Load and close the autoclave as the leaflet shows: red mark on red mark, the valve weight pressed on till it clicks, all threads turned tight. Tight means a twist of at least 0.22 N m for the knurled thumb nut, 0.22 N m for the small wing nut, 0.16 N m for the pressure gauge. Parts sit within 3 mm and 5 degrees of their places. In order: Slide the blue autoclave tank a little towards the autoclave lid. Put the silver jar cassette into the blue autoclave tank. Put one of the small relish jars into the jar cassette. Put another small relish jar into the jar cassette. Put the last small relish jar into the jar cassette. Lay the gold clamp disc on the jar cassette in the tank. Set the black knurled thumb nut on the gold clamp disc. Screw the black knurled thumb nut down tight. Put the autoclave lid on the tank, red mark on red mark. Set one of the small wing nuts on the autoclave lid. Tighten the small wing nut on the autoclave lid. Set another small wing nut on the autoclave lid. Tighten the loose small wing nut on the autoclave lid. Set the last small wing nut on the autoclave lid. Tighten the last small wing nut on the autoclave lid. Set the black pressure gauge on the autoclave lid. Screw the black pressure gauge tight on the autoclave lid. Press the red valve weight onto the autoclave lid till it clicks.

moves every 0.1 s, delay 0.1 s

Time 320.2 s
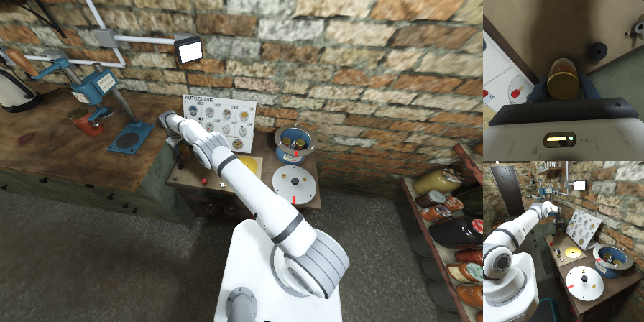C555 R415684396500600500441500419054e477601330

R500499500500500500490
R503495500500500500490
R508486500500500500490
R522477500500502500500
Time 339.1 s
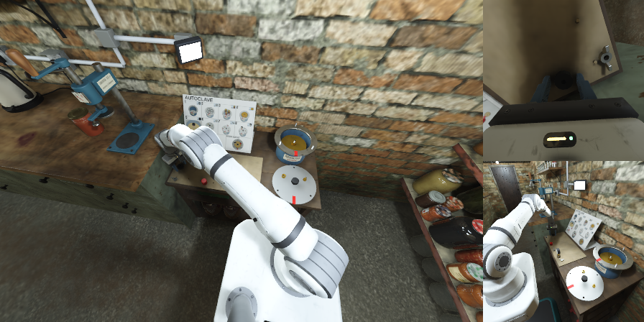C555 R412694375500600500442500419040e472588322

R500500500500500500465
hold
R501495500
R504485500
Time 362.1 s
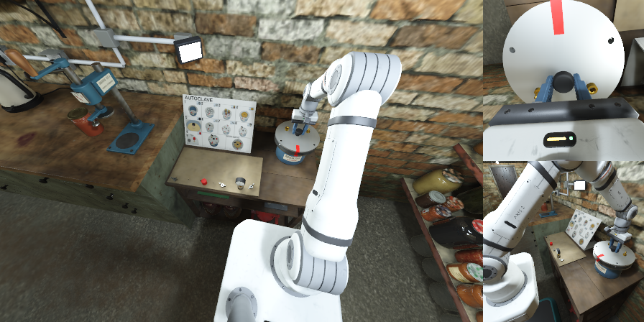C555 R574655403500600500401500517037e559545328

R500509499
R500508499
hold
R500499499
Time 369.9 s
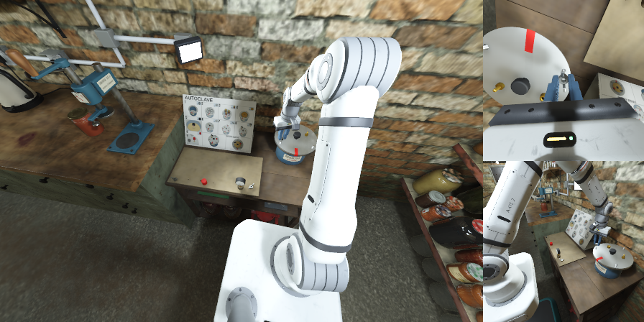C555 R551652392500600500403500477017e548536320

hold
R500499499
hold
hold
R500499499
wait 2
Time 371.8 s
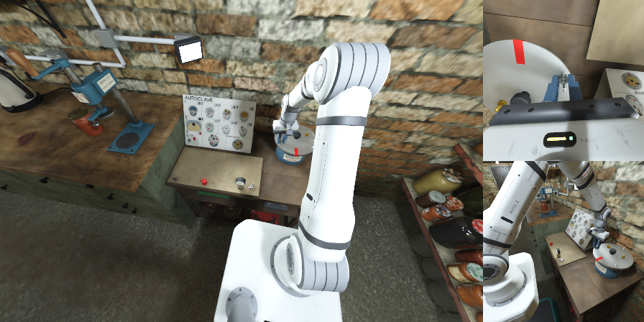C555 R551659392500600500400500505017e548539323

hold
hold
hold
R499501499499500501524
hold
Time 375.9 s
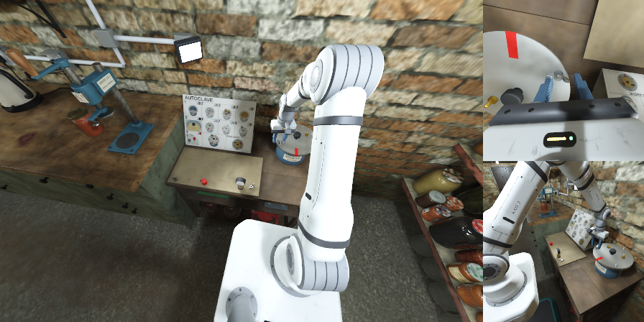C555 R549660393500600500400500492041e547539324

R486499483500498500500
R481500492499498500500
R481500503499498500500
R482500513
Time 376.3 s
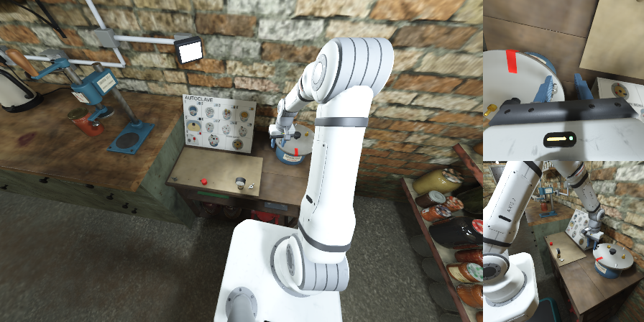C555 R544660386500600500401500489041e543537321

R489500520500498500500
R496500523
R504500523500498501500
R511501519500498501500
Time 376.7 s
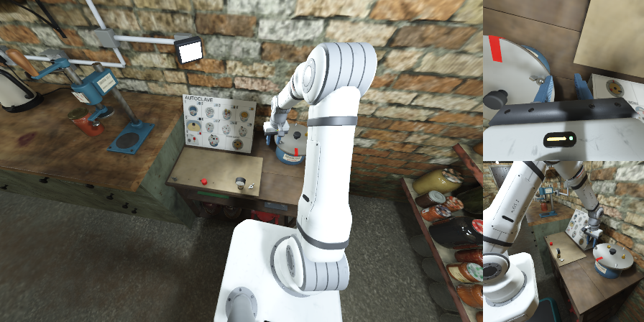C555 R540660393500600500401500486041e543540325

R517501509500497500500
R519500500
R519500490501498500500
R515500482501498500500
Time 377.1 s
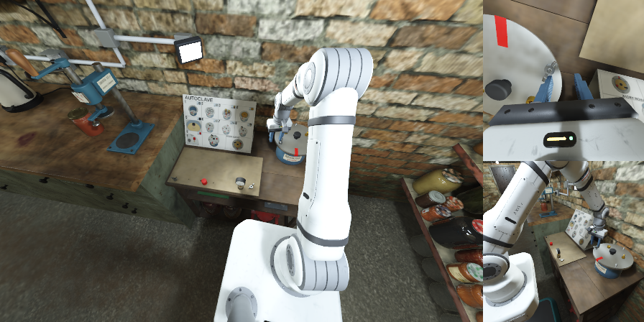C555 R545661397500600499401500484040e545542327

R507500476500498500500
R500499474500498500500
R492500478500498500500
R485499486500498500500
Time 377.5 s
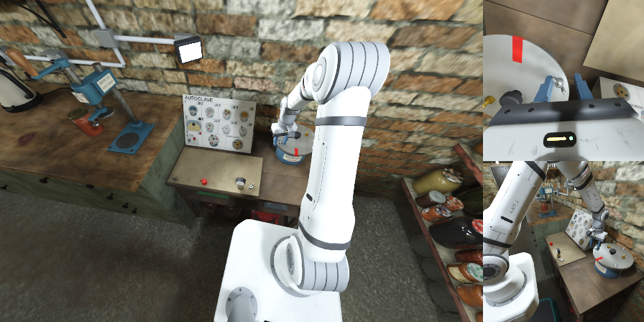C555 R549661388500600501402500481041e546537321

R481500496499498500500
R480500506499498500500
R483500515500498500500
R489500522500498500500
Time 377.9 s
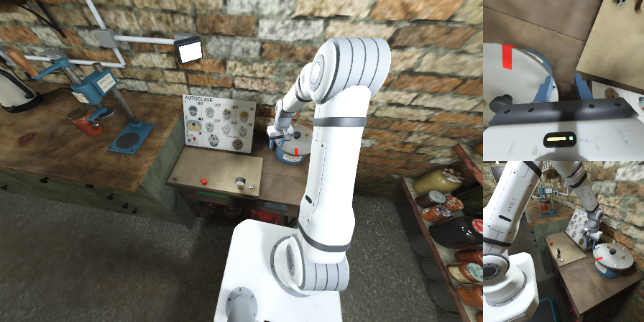C555 R542661387500600500402500478041e543537322

R497500524500498500500
R506501523500498500500
R514501515500498500500
R519500506501498500500
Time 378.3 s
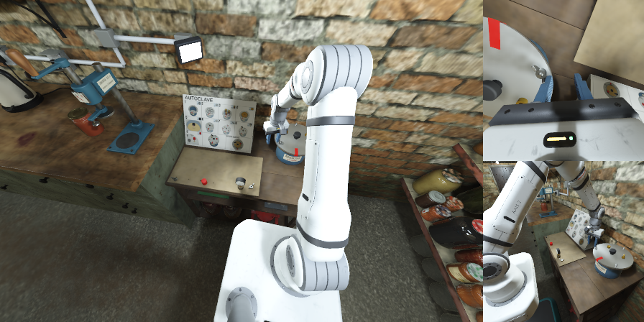C555 R542661395500600499403500475040e544542326

R519500497501497500500
R518500488
R513500485500498500500
R507499490
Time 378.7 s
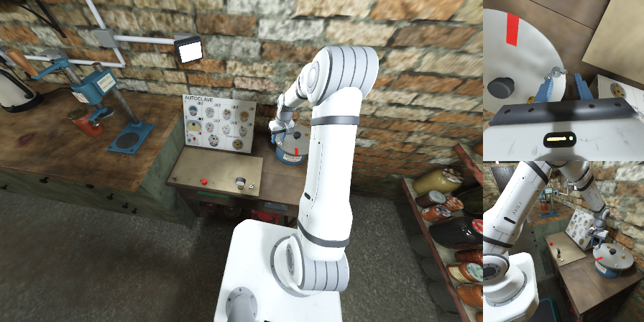C555 R548661394500600500404500473040e547540324

hold
R500500499
hold
R500500499500502500460
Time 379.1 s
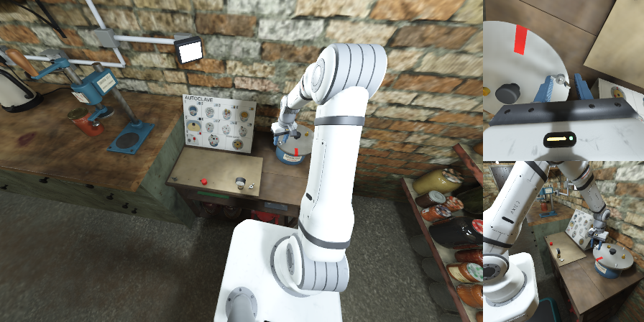C555 R550661392500600500404500472041e547539324

R502500500500510500500
R505501501500519500500
R504501501500524500500
R501501500500526500500
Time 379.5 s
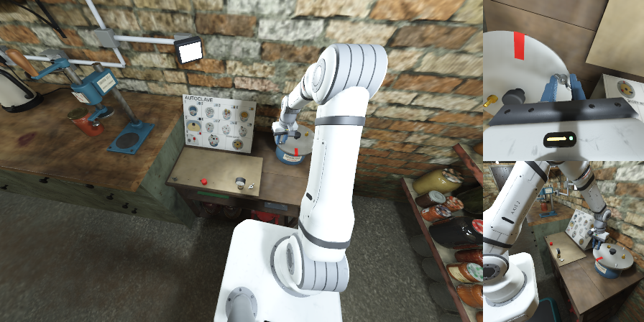C555 R551661392500600500400500493017e548540324

R500500500500526500500
R500500500500526500500
R500500500500525500500
R500500500500525500500
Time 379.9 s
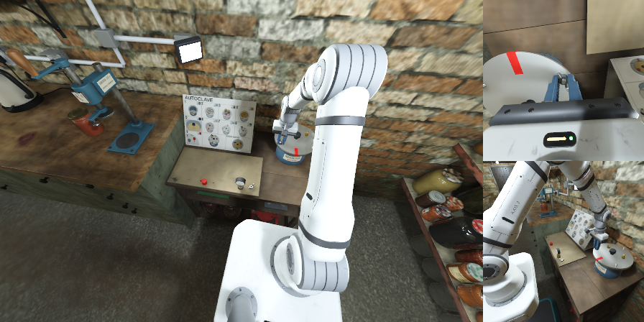C555 R551661392500600500404500528016e548540324

R500500500500525500500
R500500500500525500500
R500500500500517500500
hold
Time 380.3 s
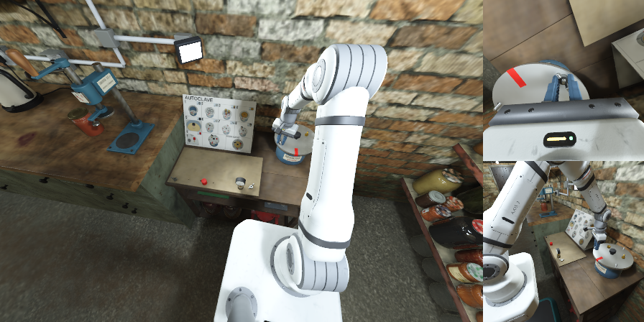C555 R551661392500600500416500554016e548540324

R500500500500503500500
hold
hold
R500499500500502500518
R500497500
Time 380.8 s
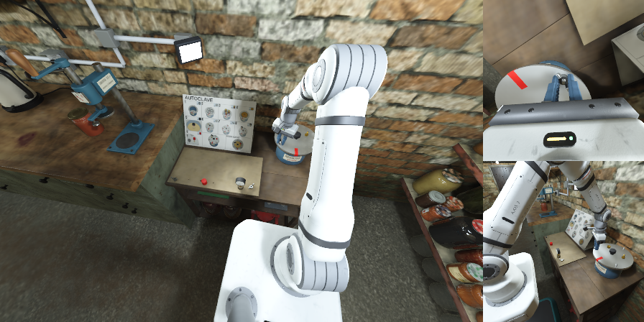C555 R551661392500600500416500555016e548540324

R500494500
R499490500
R494484499500499500500
R486480497500496500500
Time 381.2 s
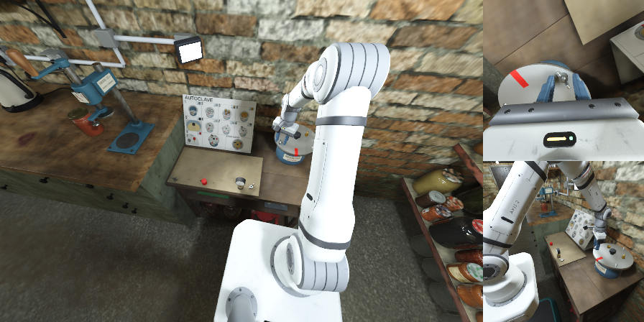C555 R550658392500600500417500556034e547538322

R468486491500491500500
R450497487500486500500
R437506484500481500500
R432510483500477500500
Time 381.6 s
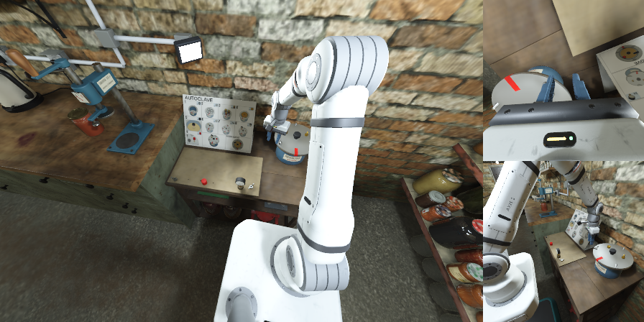C555 R533655388500600500408500540034e539535319

R431512482500474500500
R430513482500471501500
R431515482499469501500
R431516482499468501500
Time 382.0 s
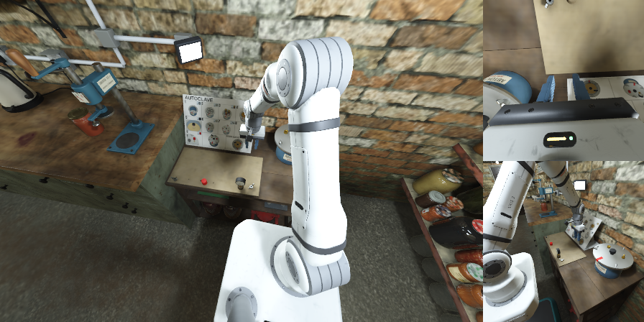C555 R509659381500600500400500508034e529536318

R431516482500468500500
R431515482500467500500
R431515482500466501500
R431516483500467501500
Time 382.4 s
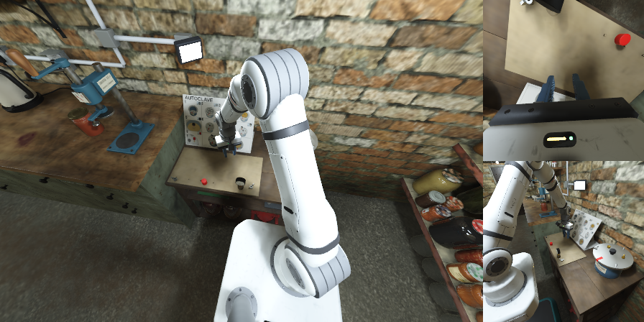C555 R478667373501600500409501458034e510542317

R431516483500468501500
R431516483500469501500
R431516482500470501500
R432516482500472500500
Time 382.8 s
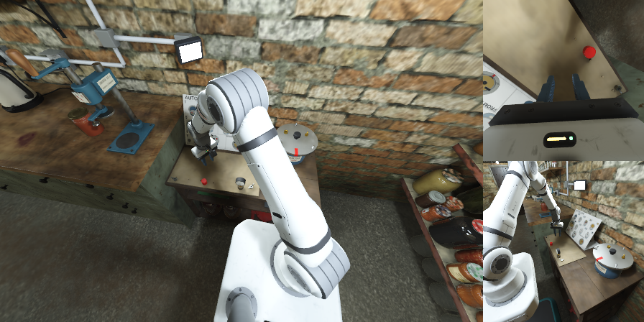C555 R450673366500600500436500423034e494550316

R432516482500474500500
R432517483500477501500
R434518484500481501500
R439518485500486501500
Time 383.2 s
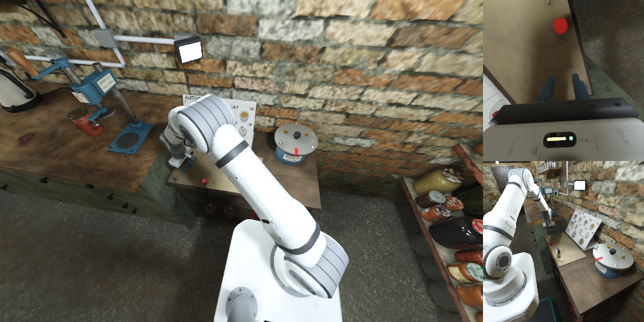C555 R427679360500600500461500408034e482559314

R453516488500492500500
R468512492
R484507496500500501500
hold
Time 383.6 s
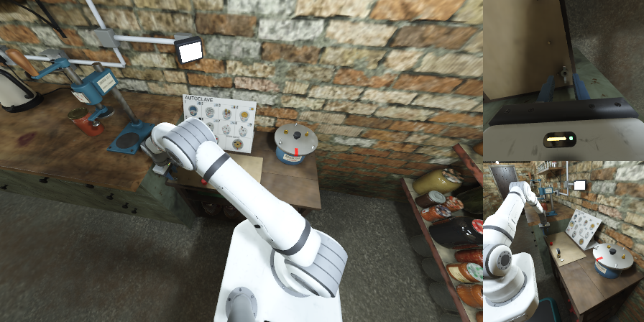C555 R409685355501600500471500404034e470573311

hold
hold
hold
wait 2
R501500501
